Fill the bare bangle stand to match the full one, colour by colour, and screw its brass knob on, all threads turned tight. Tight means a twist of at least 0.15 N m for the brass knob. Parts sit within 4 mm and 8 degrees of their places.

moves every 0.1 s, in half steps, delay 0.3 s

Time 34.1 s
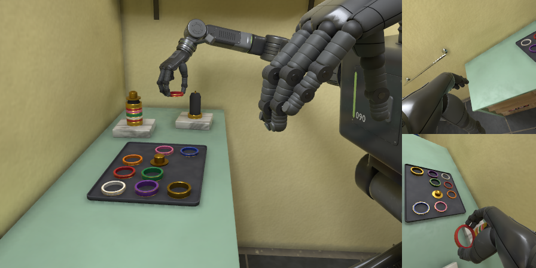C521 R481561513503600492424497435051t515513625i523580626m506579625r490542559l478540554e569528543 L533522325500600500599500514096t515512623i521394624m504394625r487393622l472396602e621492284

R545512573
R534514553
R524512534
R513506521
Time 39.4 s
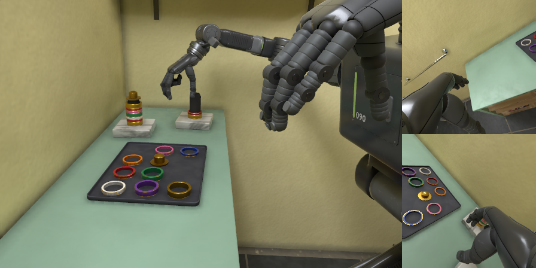C521 R484564504502600492405500469065t514507625i524586626m507586625r490542565l478539559e577530546 L533522325500600500599500514096t515512623i521394624m504394625r487393622l472396602e621492284

R465518399502542500500
R463518401502542500500
R463516399502542500500
R463516399502542500500e400494416
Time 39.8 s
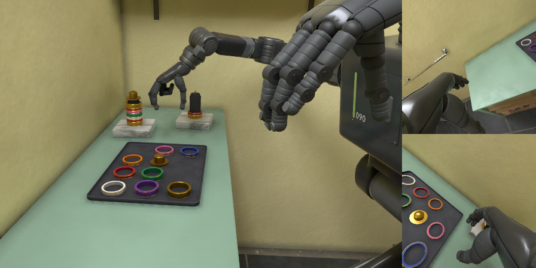C521 R476568483500600493400499497065t514507625i524586626m507586625r490540566l478539559e563529540 L533522325500600500599500514096t515512623i521394624m504394625r487393622l472396602e621492284

R465516399502542500500e405492407
R465516397502542500500e408496391
R464516393502540500500e414502381
R462518391502540500500e422504366
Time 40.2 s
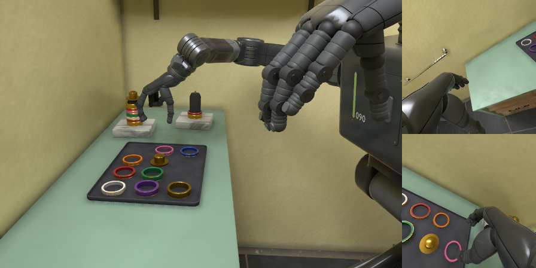C521 R469571466499600494402500522065t514507625i524586626m507586625r490540566l478539559e543529526 L533523325500600500599500514096t515512623i521394624m504394625r487393622l472396602e621492284

R462520391502540500500e434506359
R462518389502538500500e447508352
R464524395502534500500e463512353
R465532401502530502500e477518354
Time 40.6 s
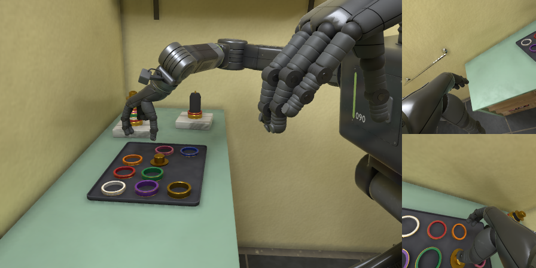C521 R461576442498600497414500551065t514507625i524586626m507586625r490540566l478539559e526529503 L533523325500600500599500514096t515512623i521394624m504394625r487393622l472396602e621492284

R470538416500524502500e489520371
R477540434500518502500
R483532457500510502500
R490522473
